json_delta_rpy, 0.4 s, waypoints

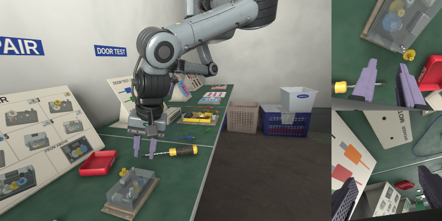R 292 49 160, 36 51 -79, -82 58 0, 94. L 363 583 83, 20 -23 -95, 97 -6 22, 32. Base. Camera 309 1042 320, -3 -97 -25, -100 5 -7

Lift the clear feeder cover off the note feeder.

{"right": {"position": {"x": -0.3, "y": -0.1, "z": -0.3}, "rotation": {"roll": 0.0, "pitch": 0.1, "yaw": 0.1}}, "left": {"position": {"x": 37.2, "y": 40.7, "z": -1.2}, "rotation": {"roll": 12.7, "pitch": 10.6, "yaw": -18.1}}, "base": {"forward": 0.0, "left": -0.1, "turn_left": 0.0}}
